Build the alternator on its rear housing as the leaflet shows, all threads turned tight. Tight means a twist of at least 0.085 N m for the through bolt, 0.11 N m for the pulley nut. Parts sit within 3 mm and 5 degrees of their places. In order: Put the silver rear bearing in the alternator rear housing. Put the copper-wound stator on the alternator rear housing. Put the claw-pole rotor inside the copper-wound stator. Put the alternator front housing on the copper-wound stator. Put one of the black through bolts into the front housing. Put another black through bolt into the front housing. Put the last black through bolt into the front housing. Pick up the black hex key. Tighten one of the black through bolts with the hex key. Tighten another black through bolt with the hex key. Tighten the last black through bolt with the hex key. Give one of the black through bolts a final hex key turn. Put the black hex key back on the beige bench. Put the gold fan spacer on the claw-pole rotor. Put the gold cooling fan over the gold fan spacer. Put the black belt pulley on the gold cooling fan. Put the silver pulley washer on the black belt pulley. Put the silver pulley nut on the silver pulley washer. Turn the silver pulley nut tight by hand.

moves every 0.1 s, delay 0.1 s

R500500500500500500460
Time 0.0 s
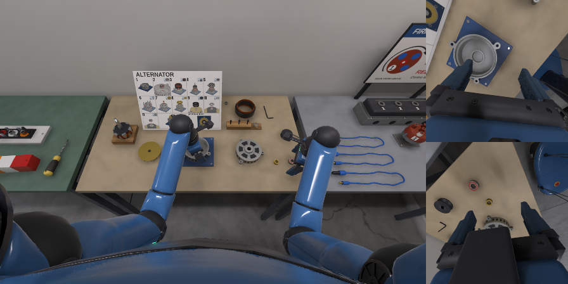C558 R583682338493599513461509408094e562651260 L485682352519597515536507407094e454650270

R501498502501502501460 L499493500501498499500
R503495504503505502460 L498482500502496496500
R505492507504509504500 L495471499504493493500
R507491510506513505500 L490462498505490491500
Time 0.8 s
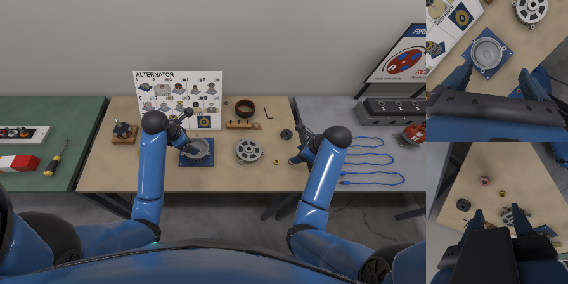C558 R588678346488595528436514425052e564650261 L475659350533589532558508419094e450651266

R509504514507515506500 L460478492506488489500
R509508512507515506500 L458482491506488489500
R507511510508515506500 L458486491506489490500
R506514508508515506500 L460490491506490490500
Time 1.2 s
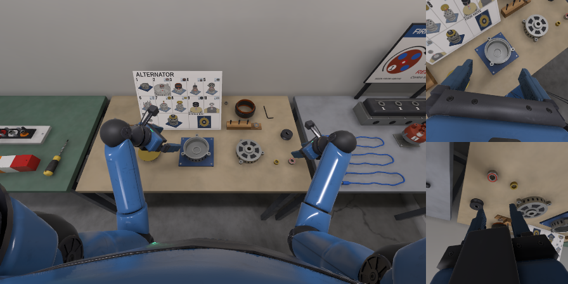C558 R592680351487590541419514443050e565650260 L457650346540579547573504431094e446653258

R505515506507515506500 L467494493505492492500
R503515505507515506500 L477497495504494495500
R503515505507515506500 L487499498502496498500
R503516504507515506500
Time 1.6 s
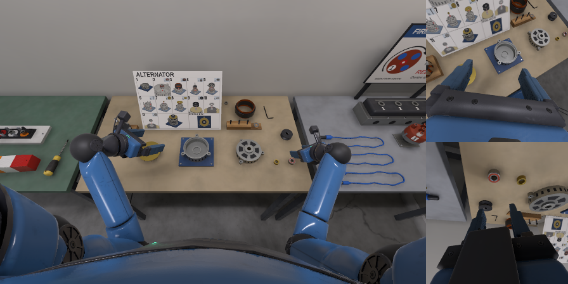C558 R594687354489584554407510465050e563652254 L444647344542571557580500440094e446653252

R503516503508515506500
R502516502508515506500
R501514502506514505500
R501512502505512505500
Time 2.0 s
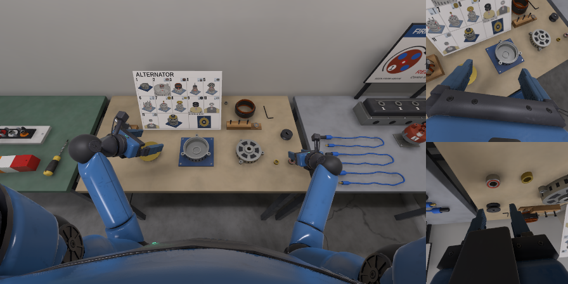C558 R595694356495576564401504488050e560653248 L444647344542571557581500441094e445653251

R501511501504508503500
R501509500502504501500
R500505500
R500503500
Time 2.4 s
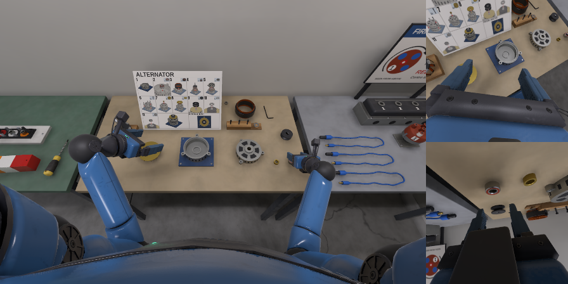C558 R595699356499573568400500499050e558653246 L444647344542571557581501441094e446653251

hold
hold
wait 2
R500505500
R501510500
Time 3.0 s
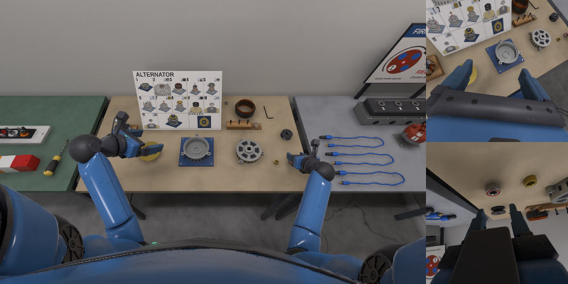C558 R595699356499573568400500499050e558653246 L444647344542571557580501441094e446653251

R501512500
R501512500
R500513500
R500512500
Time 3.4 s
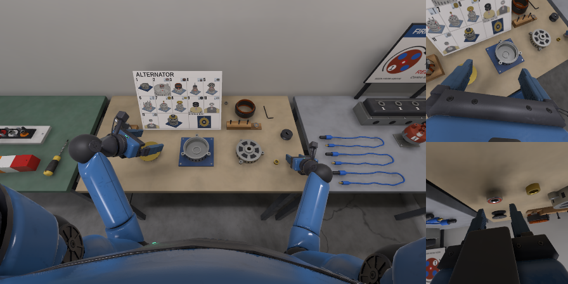C558 R596704356499573568400500499050e558653246 L444647344542571557580501441094e446653251

R500507499
hold
hold
R500500500500499500460
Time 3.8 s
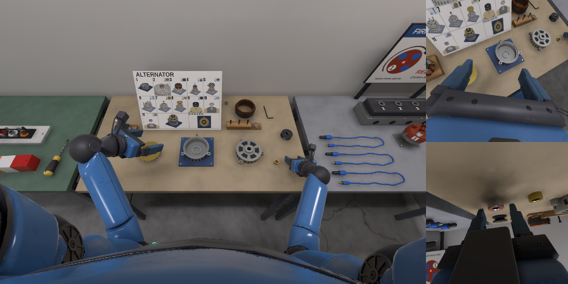C558 R596708356499573568400500499050e559653246 L444648344542571557580501441094e446653251

R500500500500499500460
R500500500500500500460
hold
hold
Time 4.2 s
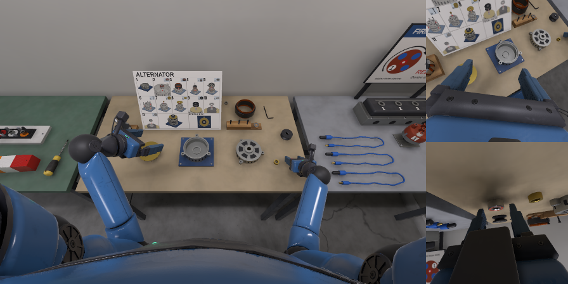C558 R596708356499573568400500498043e559653246 L444648344542571557581501441094e446653251

R500499500500500500464
hold
hold
R500500500
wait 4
R496488500500499500500
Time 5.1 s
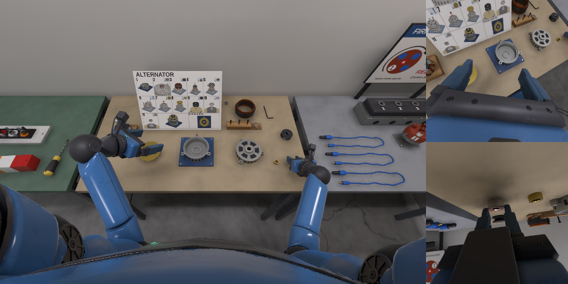C558 R596708356499573568400500498031e559653247 L444647344542571557581501441094e446653251

R491476501500497500500
R476473503500494500500
R461474504500491500500
R452478505500489500500
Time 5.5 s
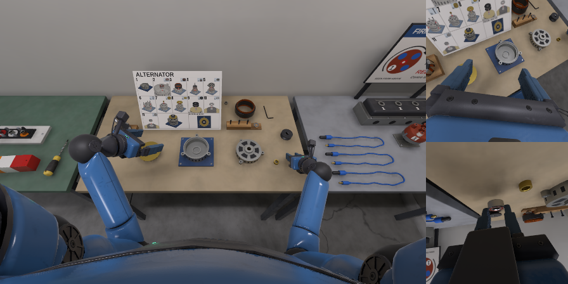C558 R590700357496573568400500494031e558653245 L444647344542571557581501441094e445653251

R448483506500488501500
R447488506500488501500
R447490506501489501500
R446491506501489500500
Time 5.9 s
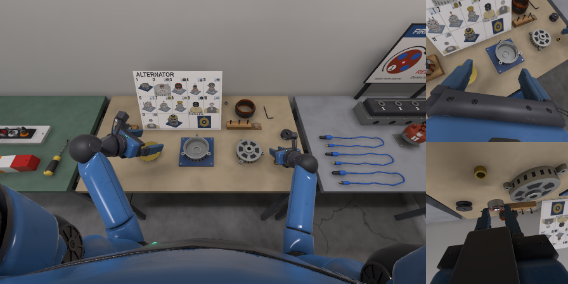C558 R568692359484574566403500477031e556653244 L444648344542571557581501441094e446653251

R445493506500488500500
R445494506500488501500
R446494506500489501500
R446496505500489500500
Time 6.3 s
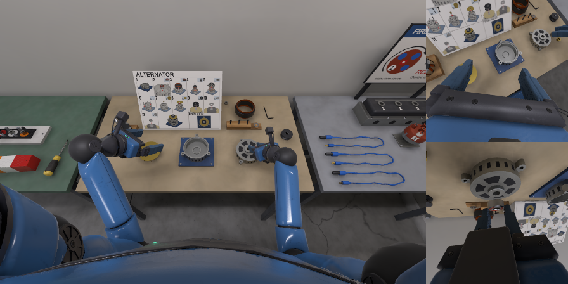C558 R541688362472573562409500458031e555653247 L444647344542571557581501441094e446653251

R446497506500488500500
R446497506500488501500
R446498505500489501500
R446500505500489500500
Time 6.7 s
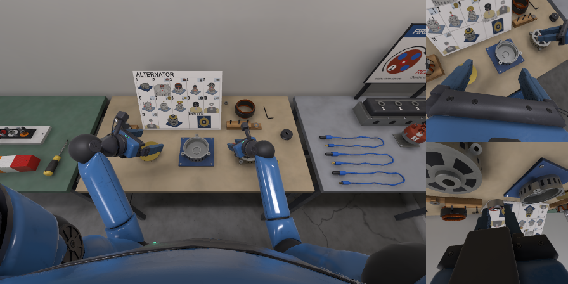C558 R519687364463573557417500445031e553652252 L444647344542571557581501441094e446653251

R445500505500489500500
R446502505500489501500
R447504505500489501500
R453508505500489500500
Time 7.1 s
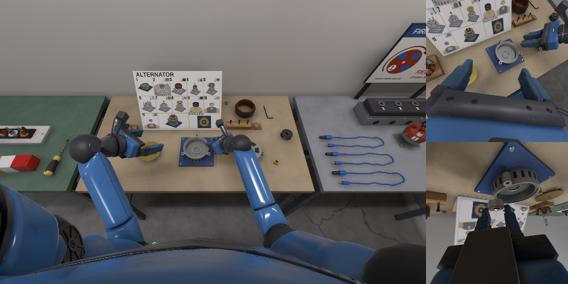C558 R495688367454573550427500432031e547650262 L444648344542571557581501441094e446653251

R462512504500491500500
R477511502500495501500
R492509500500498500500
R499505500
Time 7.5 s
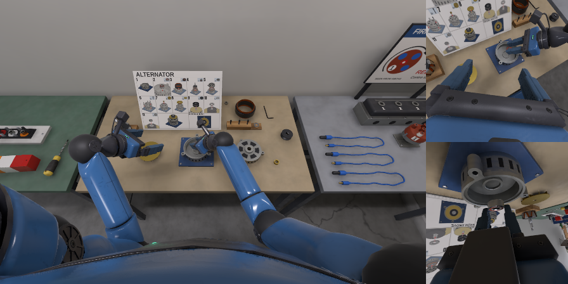C558 R478693368447573543436500423017e541647270 L444648344542571557581500441094e446653251

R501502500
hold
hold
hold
